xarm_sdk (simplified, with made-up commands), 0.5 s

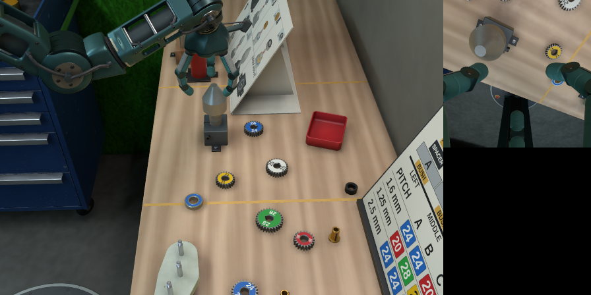R 603 44 217, 0 0 -100, -43 -90 0, 76, tips 0 -46 152, 40 23 152, -40 23 152. Base. Camera 327 -805 858, 24 69 -68, 93 -36 -3
arm.set_servo_cartesian([602.8, 44.5, 216.9, -180.0, 0.3, -25.3])
arm.set_gripper_position(437)
arm.move_thumb(0.0, -46.4, 152.4)
arm.move_index(40.0, 23.1, 152.5)
arm.move_middle(-40.0, 23.1, 152.5)
base.move(0.0, 0.0, 0.0)

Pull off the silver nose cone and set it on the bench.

arm.set_servo_cartesian([601.1, 43.4, 217.8, -179.9, 0.1, -25.3])
arm.set_gripper_position(435)
arm.move_thumb(0.0, -45.9, 152.7)
arm.move_index(40.2, 22.8, 152.9)
arm.move_middle(-40.2, 22.8, 152.9)
base.move(38.4, 1.9, 6.0)
